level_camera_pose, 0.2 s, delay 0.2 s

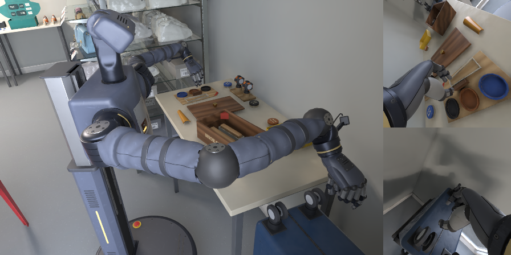R 369 580 525, 0 100 0, 56 0 -83, 30, tips 15 16 124, 15 78 126, 6 44 74, -10 40 66, -22 39 60. L -13 646 1500, 21 97 10, -42 0 91, 22, tips 15 -28 124, 24 -65 125, 6 -66 125, -10 -40 66, -21 -39 60. Base. Camera 727, -3 53 84, 100 6 0
R592645381500600500556500417030t500500500i500500500m500500500r500500500l500500500 L497661625521597510458500591022t500500500i500500500m500500500r500500500l500500500 B500500500

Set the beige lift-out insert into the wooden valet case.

L497673625522597510458500591022r500499500l500500499
